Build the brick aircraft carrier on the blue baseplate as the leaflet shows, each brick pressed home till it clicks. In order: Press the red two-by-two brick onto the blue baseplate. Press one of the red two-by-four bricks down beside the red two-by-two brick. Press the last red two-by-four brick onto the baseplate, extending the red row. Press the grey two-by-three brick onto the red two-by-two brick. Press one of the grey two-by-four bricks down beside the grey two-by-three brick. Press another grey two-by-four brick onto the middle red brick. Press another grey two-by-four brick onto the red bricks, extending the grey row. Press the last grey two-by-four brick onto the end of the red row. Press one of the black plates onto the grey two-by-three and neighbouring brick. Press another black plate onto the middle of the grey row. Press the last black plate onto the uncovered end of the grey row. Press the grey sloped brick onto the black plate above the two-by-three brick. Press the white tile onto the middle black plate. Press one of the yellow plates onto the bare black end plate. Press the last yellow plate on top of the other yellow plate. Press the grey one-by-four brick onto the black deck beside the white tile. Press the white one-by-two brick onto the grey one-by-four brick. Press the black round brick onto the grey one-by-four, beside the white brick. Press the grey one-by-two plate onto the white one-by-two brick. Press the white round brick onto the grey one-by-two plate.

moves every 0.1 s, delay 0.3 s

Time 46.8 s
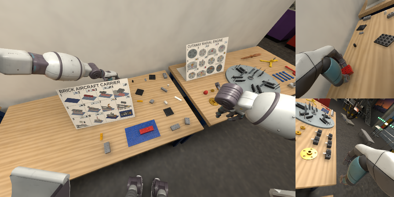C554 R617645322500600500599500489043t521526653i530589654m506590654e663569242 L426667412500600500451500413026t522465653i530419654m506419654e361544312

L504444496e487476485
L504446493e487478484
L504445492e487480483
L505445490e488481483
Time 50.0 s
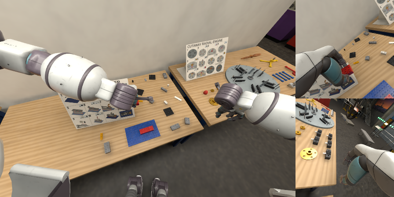C554 R617645322500600500599500489043t521526653i530589654m506590654e663569242 L479633335500600502516502401026t522465653i530419654m506419654e377541326

L501527478500496500500e514527505
L500526478500496501500e513527504
L499528478500497501500e512528503
L499527479500497500500e511527501
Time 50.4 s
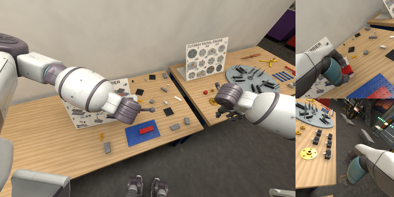C554 R617645322500600500599500489043t521526653i530589654m506590654e663569242 L479644326500600502523502403026t522465653i530419654m506419654e383552329

L499527479500497500500e510527500
L498529477500497500500e511529498
L498533475500497500500e511533497
L497533476500497500500e511532496
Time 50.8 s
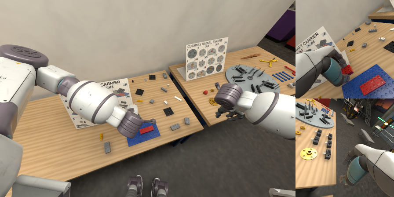C554 R617645322500600500599500489043t521526653i530589654m506590654e663569242 L479656317499600502528502404026t522465653i530419654m506419654e388564329

L498528480e506529492
L498519487e499522490
L499509494e498512493
hold
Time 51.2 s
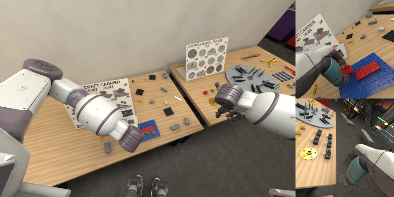C554 R616645322500600500599500489043t521526653i530589654m506590654e663569242 L478669307499600502532502405026t522465653i530419654m506419654e392577327

hold
hold
L503502498
L505503496499501499500
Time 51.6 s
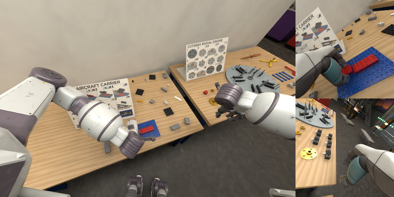C554 R617645322500600500599500489043t521526653i530589654m506590654e663569242 L478673305499600502532502405026t522465653i530419654m506419654e391581326

L504503497
L502502500
L501502501
L500502500
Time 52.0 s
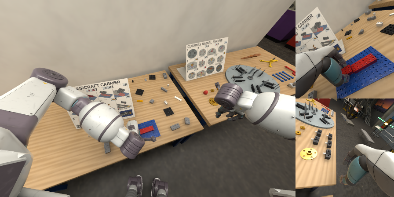C554 R617645322500600500599500489043t521526653i530589654m506590654e663569242 L479674304500600501531501405026t522465653i530419654m506419654e392582325

L500504500
L499506500
hold
hold
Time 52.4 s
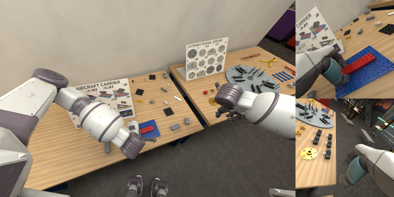C554 R617645322500600500599500489043t521526653i530589654m506590654e663569242 L479674304500600501531501405026t521465653i530419654m506419654e392582325

hold
hold
L500503500t503480494i500513496m500507498
L500501500t501493499i500505499m500502500
L500500500t500501500i500499500m500499500
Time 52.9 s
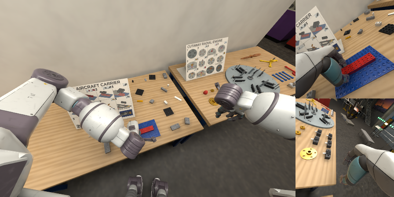C554 R617645322500600500599500489043t521526653i530589654m506590654e663569243 L479674304500600501531501405026t521465652i530419654m506419654e392582325

hold
L500500500i500499500
L499498500t500501500m500499500
L499491500t500502500i500498500m500497500e501493503
L500483501i500498500e499489504
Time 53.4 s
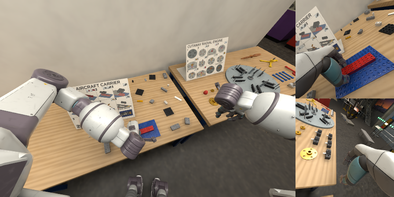C554 R617645322500600500599500489043t521526653i530589654m506590654e663569242 L479674304500600501531501405030t521467653i530417654m506417654e392582325

L497480508499500500500e492483503
L493484515t500501500i500499500e485480500
L493494516499500500500i500499500e486484498
L494504512m500499500e491492497
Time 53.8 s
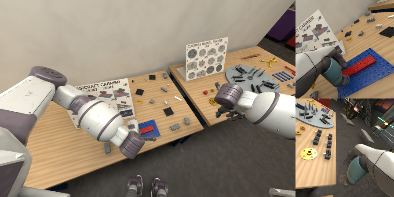C554 R617645322500600500599500489043t521526653i530589654m506590654e663569242 L479668305500600501531501405034t521469653i530415655m506415654e390578326

L497509506499500500500e496499498
L499509502e499503499
L500513499e502507499
L500518498
